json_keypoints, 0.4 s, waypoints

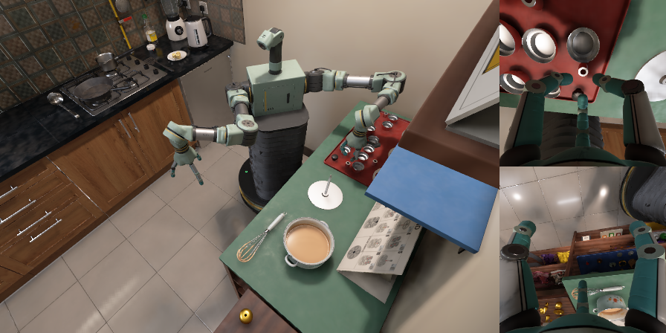R 427 -484 188, 0 0 -100, 0 100 0, 142, tips 0 -82 147, 71 41 147, -71 41 147. L 426 293 92, 0 0 -100, 98 -20 0, 36, tips 0 26 147, 22 -13 147, -22 -13 146. Base. Camera 1181 -296 1069, -63 6 -77, 18 98 -6
{"right": {"points": [427.0, -484.3, 308.1, 426.8, -565.3, 188.1, 426.8, -403.2, 188.1], "thumb": [0.0, -81.8, 146.7], "index": [70.7, 40.8, 146.7], "middle": [-70.7, 40.8, 146.7]}, "left": {"points": [426.0, 293.0, 212.0, 453.1, 287.4, 92.0, 398.7, 298.7, 92.1], "thumb": [0.0, 25.8, 146.5], "index": [22.4, -13.0, 146.6], "middle": [-22.2, -12.8, 146.3]}, "base": [0.0, 0.0, 0.000]}

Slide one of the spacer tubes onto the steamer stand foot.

{"right": {"points": [426.5, -484.1, 308.4, 426.4, -565.0, 188.3, 426.5, -402.9, 188.5]}, "left": {"points": [426.3, 292.2, 155.7, 453.4, 286.1, 35.7, 399.0, 298.3, 35.8], "thumb": [0.0, 25.7, 146.5], "index": [22.3, -12.8, 146.1], "middle": [-22.5, -12.9, 146.4]}}
